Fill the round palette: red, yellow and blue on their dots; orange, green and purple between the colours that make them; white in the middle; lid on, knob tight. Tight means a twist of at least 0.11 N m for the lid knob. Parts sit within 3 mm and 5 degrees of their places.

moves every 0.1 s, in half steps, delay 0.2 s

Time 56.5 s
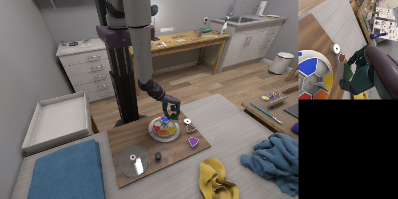C540 R527630375517590459593500538022t515521624i516572625m506545563r490541557l478541551e490495377

R497504505
hold
hold
hold
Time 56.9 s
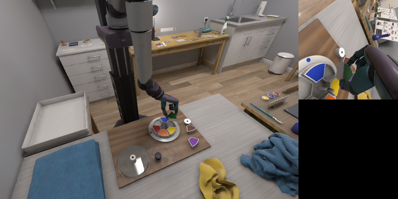C540 R526633379516590459593500537022t515521624i516572625m506545562r490542556l478541551e491498377

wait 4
R496508501497500497500
R496518501495500495500
R496534501
R498544499
R499550502
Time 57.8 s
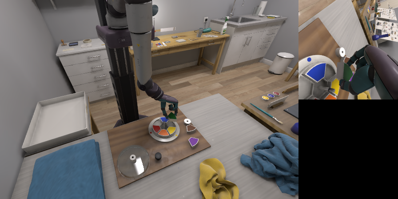C540 R526635379517589458593500537022t515521624i516572625m506545562r490542556l478541551e491500377

R499548502
R499540502
R498530501
R498522501
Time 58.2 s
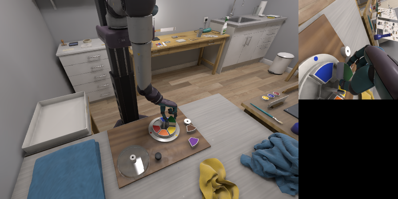C540 R526642378518588457593499537022t515521624i516572625m506545562r490542556l478541551e491508376

R498518501
R498514501
R499512502
R498510501
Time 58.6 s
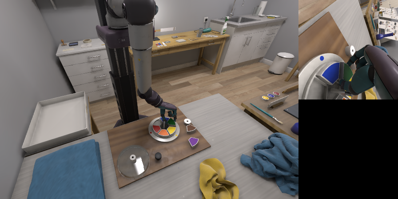C540 R526647378518588457593499537022t515521624i516572625m506545562r490542556l478541551e492512376

hold
R498504499
hold
hold
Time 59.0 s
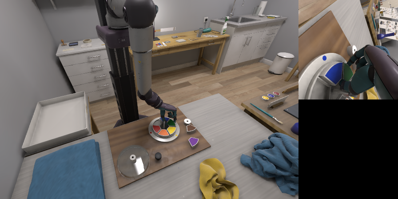C540 R526648378518588457593499537022t515521624i516572625m506545562r490542556l478541551e492514376

hold
Rt501508499i501491499
Rt501500500i500499500
R499498502t500498500i500502500
R499496502t500496500i500504500
R499480502t500496500
R498458501t500499500i500500499
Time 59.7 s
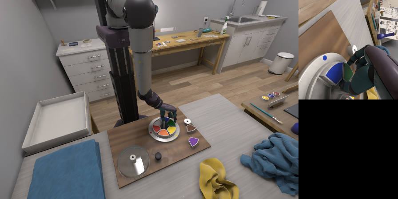C540 R526649378518588457593499537025t515519624i515574625m506545562r490542556l478541551e492515376

R498432499501500496500t500495500i500505500m500499504r500500503l500500502
R501416496504502491500m500499506r500499504l500499503
R508418484515510475500r500497505l501498506
R516430469525520459500m500500506r500499506
